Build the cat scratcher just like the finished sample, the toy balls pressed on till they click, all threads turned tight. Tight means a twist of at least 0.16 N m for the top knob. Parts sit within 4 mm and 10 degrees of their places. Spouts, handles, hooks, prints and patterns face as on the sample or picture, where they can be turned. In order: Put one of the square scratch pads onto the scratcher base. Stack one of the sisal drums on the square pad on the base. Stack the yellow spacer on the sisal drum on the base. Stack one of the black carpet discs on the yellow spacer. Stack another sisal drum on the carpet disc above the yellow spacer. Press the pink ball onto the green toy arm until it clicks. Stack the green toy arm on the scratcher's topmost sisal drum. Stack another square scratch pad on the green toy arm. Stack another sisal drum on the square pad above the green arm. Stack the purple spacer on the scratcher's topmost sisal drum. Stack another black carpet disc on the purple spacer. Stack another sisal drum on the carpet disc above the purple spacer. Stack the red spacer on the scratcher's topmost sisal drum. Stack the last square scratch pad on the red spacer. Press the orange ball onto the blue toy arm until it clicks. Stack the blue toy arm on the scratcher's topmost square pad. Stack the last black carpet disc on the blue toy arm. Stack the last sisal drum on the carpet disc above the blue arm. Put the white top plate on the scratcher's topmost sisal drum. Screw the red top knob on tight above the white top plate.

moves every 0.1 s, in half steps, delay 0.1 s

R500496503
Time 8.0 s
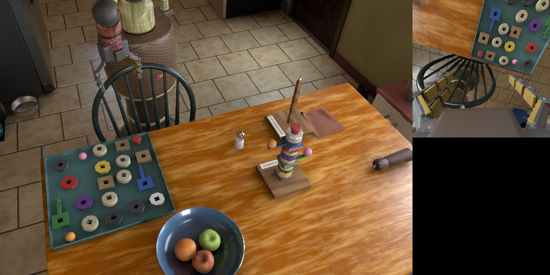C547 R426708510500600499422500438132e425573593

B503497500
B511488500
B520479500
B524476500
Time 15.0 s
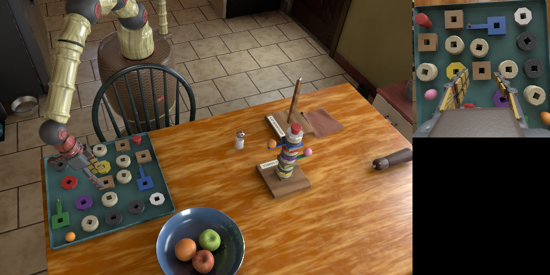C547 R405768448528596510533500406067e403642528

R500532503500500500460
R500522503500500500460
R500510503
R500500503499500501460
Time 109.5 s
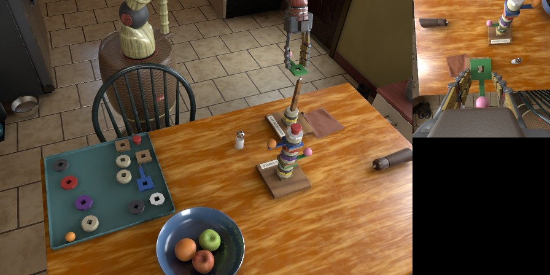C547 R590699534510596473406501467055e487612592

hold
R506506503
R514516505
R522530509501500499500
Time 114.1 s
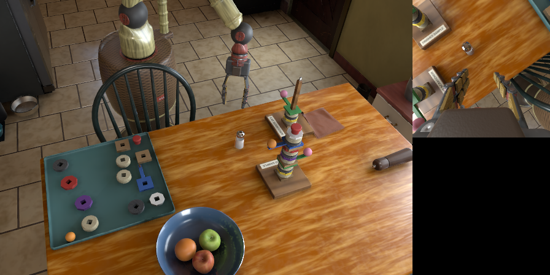C547 R532744527495596474403502526066e469608589

R400514450500536503500
R398514452500536503500
R398514452499536501500
R400514450499536501500
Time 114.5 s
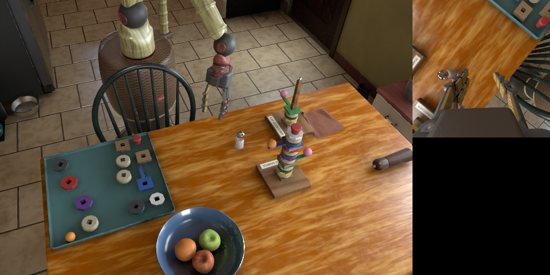C547 R510748516487596477414501551066e463608584

R400514450499536501500
R400514450499536501500
R400512450499536501500
R400514450500536500500
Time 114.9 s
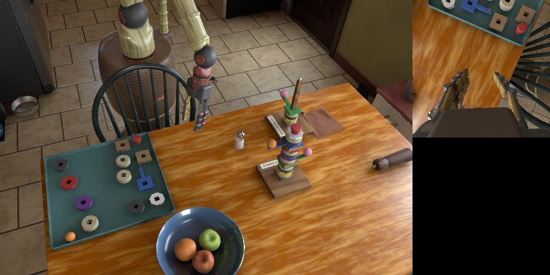C547 R488751505481596481431501572066e457609577

R400514450500536500500
R400514450500536503500
R400520453500534503500
R403524453499530501500
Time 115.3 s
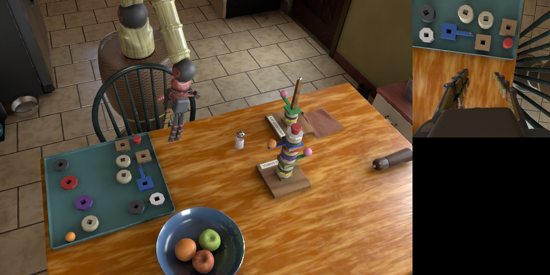C547 R467755494477597488453500588066e450612568

R413528456499522501500
R424530461499514501500
R446526473
R467514483
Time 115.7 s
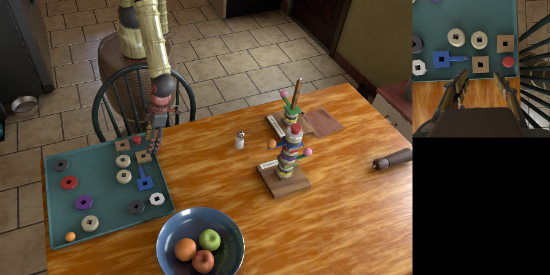C547 R448762485475597492467499594066e443617559

R485504492
hold
hold
hold
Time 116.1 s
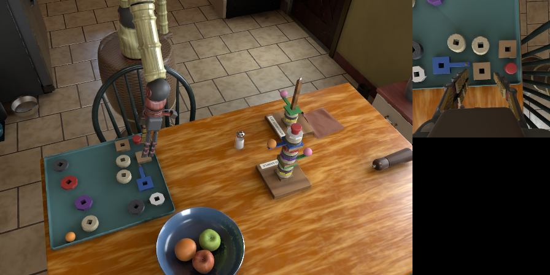C547 R446764483475596491467500594066e442619556

hold
hold
R502496504
hold
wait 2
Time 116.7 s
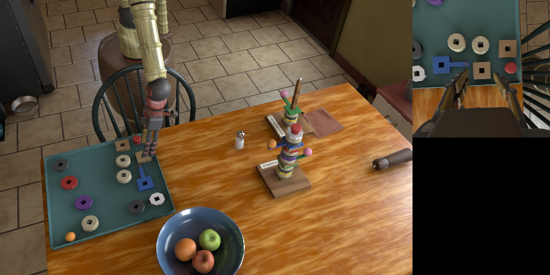C547 R446764484475596491467500594066e442619556

R502508504
R503522506
R500534506
R499538504499500501460
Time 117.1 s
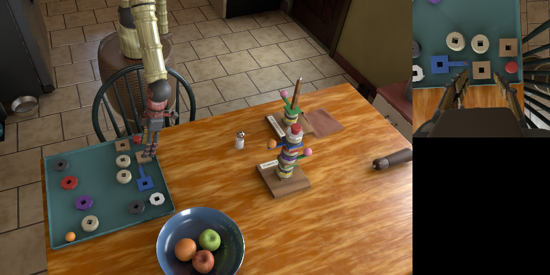C547 R446767484475596491467500594066e443621554

R499534504500500500460
R501524501499500499460
R499512501
R500502503500500500460
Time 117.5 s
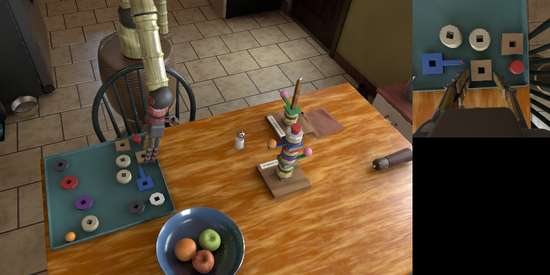C547 R446774484475596491467500594062e443625552

R500496503500500500460
R499496501500500500490
R499496501500500500490
R500496503500500500490
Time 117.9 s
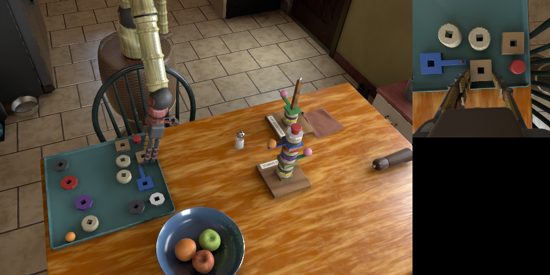C547 R446775484475596491467500594055e443625551

hold
hold
hold
R499486501
R500470500
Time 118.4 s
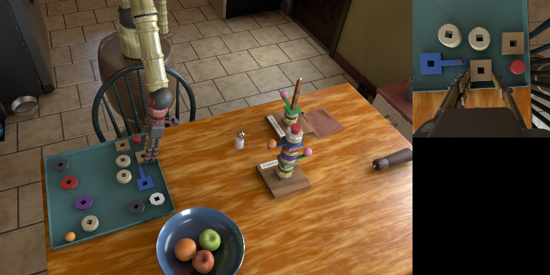C547 R446775484475596492467500594055e444625551

R501444501
R506422505500498500500
R522406509500492500500
R536406517500484500500
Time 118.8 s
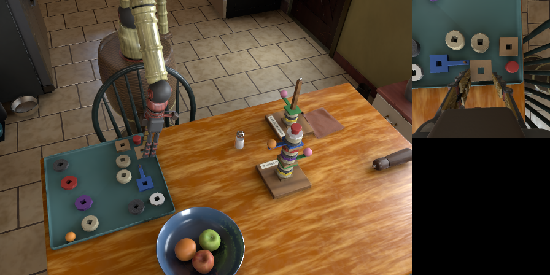C547 R447762484475596491465500594055e442616560

R558414520500478500500
R574428526501472501500
R584442530501470501500
R589454532500470500500
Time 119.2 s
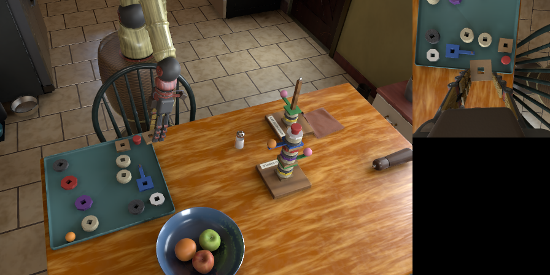C547 R458746488476596486451501587055e444609569

R594456533501470499500
R594456533501468499500
R592456532501468499500
R592458532501470499500
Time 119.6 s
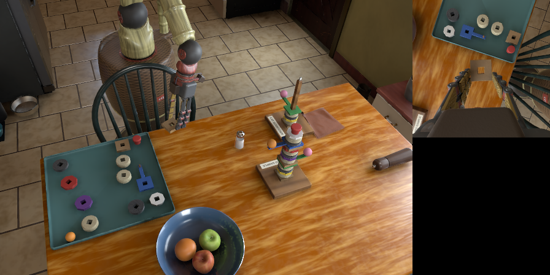C547 R478736495480596481433500574055e448605578

R594456530501470499500
R592456532501470499500
R592456532501470499500
R592456532501468499500
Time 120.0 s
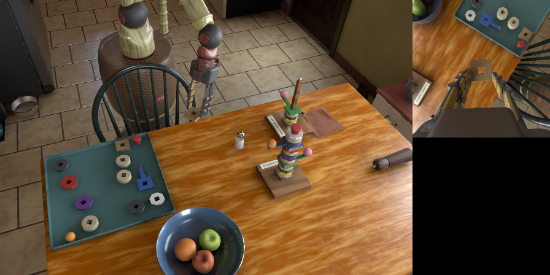C547 R501726503485596477416500554055e454602585

R592456532501468499500
R591458531501470499500
R591458531500470497500
R591456531499470499500
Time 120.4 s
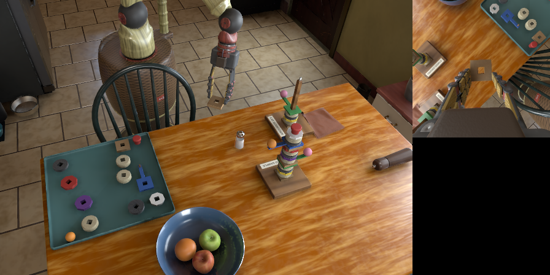C547 R519718509490596475407500536055e457601588

R589454532500470500500
R589458532501470499500
R591458531501470499500
R589460532501470499500
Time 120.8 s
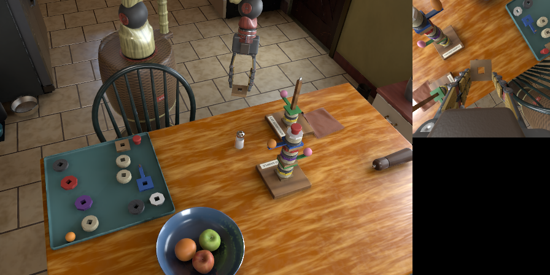C547 R540709516496596472401500514055e463601591

R592462532500470497500
R594468533500468497500
R597472533501468499500
R595478535501470499500
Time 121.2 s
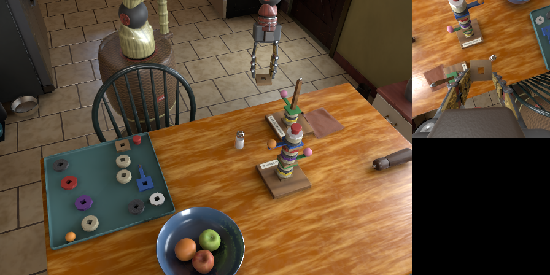C547 R561702523502596472400500490055e471604592

R597482533500474497500
R594486533500480497500
R588488531500486497500
R575494527499490499500
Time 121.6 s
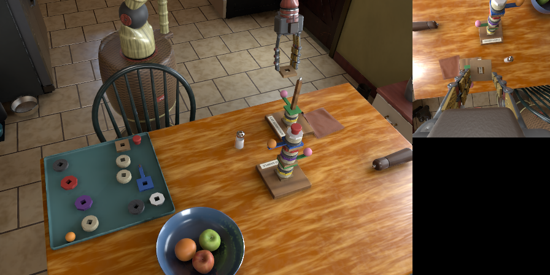C547 R585698532508596474405500470055e486611591

R553496518
R532496512
R510494507
R499494501501500499500
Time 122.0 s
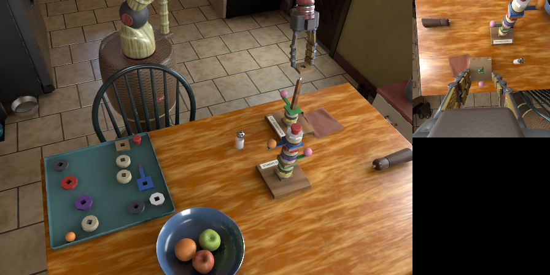C547 R597698535509596474406500467055e492616592

hold
hold
hold
hold
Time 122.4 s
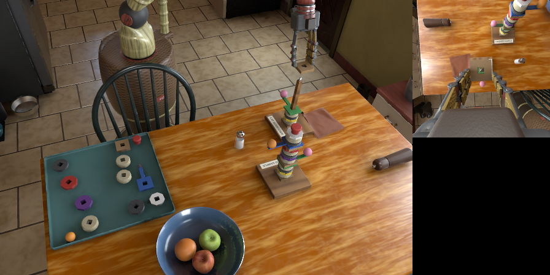C547 R597698535509596474406500467055e492616591

R494496500
R492496500
hold
hold
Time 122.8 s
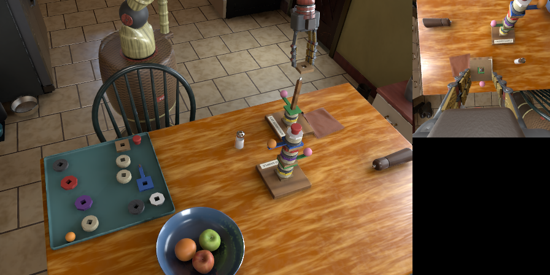C547 R596698535509596474406500467055e492615591

hold
R497508500
R497522500e517510493
R497536500501500501500
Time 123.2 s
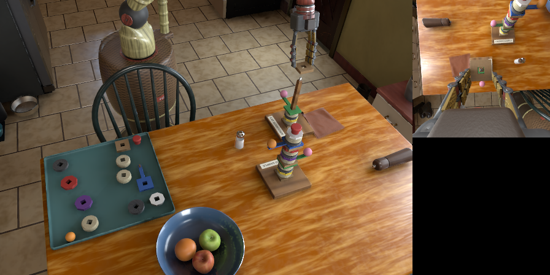C547 R596700535509596474406500467055e492616591

R499542499
R496544499
R497536500
R496526502
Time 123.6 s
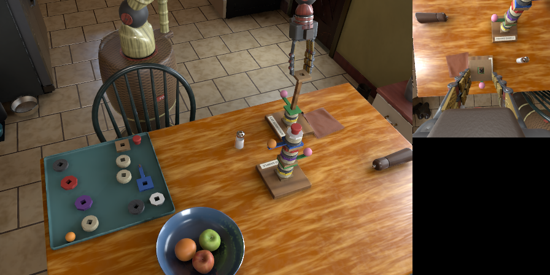C547 R596708535508596475406500467055e494618590

R496524502
R496532502
R496552499
R499566499
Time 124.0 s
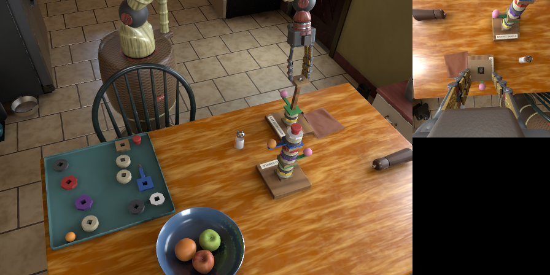C547 R596717535508596475406500467055e496620589

R497576500
R496584499
R496582499
R497576500
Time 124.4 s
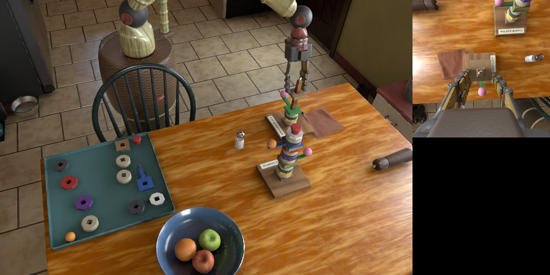C547 R596735535508597475406499467055e500627588

R497568500
R497548500
R497526500500500500515
R497508500
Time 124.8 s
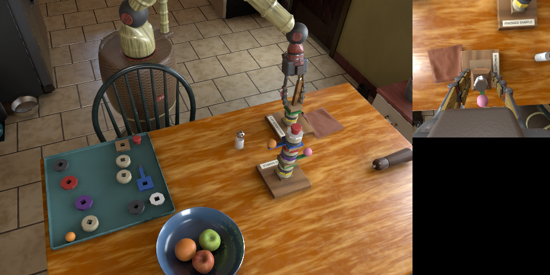C547 R596748535508596475406499467055e503632587

hold
R497496500
hold
hold
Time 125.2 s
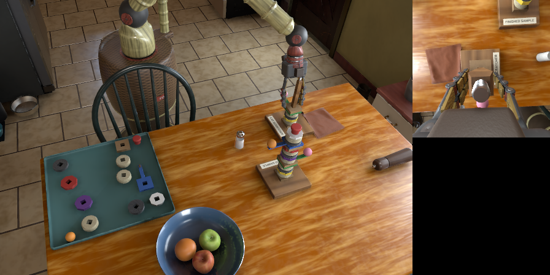C547 R596749535508596475406499467069e503632587

hold
hold
hold
R493488510e500512506
R488478522
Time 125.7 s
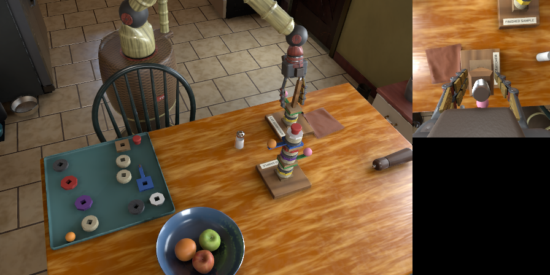C547 R596749536508596475406499467070e503632587

R480462544
R472446555500500500495
R449454535
R426470498
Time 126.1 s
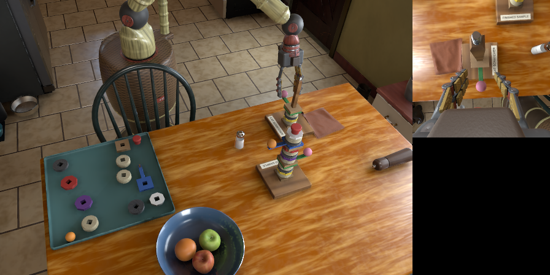C547 R590740545509596474406500467070e495623593

R413490462
R409502440
R410508435
R412506437
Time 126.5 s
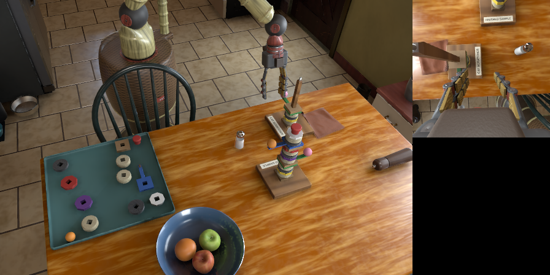C547 R571740534509597475406500467065e484617589

R410504438
R409506437
R410506435
R412506434500500500500
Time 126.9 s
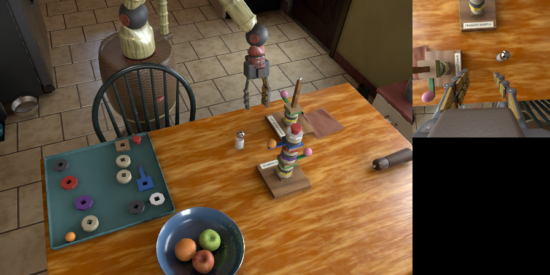C547 R552742520509596475406500467065e475613584

R412506437
R412504437
R412506437
R410506435
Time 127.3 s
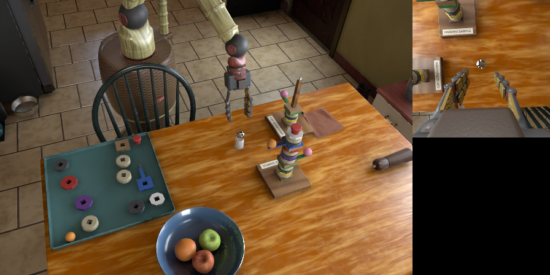C547 R535744507509597475406500467065e468612580

R413506435
R412506437501500501500
R412506437
R412506434
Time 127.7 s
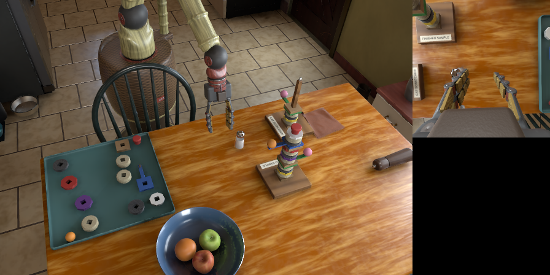C547 R514746491509597476406500467065e458612571

R410506435
R412506437
R412506437
R413506435
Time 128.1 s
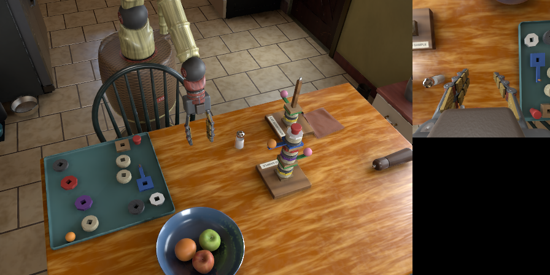C547 R497748478509597476406500467065e453613566

R413506435
R413504435500500500500
R413506438
R413506438
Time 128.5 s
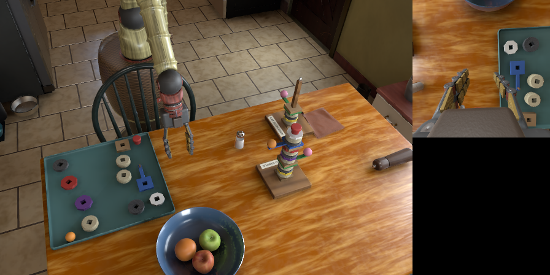C547 R478750464509597477406501467065e445616557

R413508438
R415504437
R415504437
R413504438
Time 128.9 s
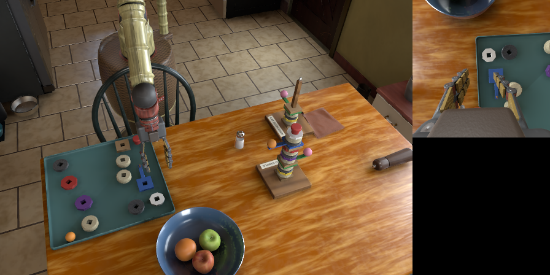C547 R456752448509597477406501467065e435622546

R413506438
R415506437
R415506437
R415506439
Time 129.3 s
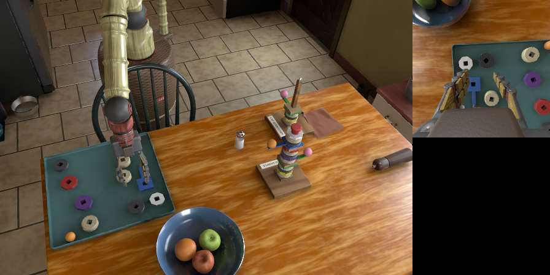C547 R440754435509597477406501467065e428627539

R415504439
R415506439
R415510437499500501500
R418516439
